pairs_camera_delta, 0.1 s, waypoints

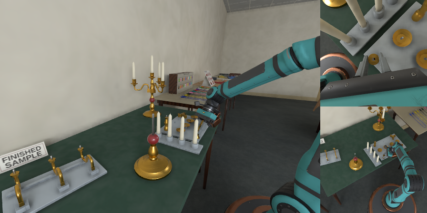R 210 137 820, -46 89 2, -45 -25 86, 29. Base. Camera 411, 1 -96 -28

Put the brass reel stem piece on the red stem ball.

position x=-5 y=-52 z=-21 rotation rx=+0.1 ry=+0.5 rz=+0.3 grip=-29
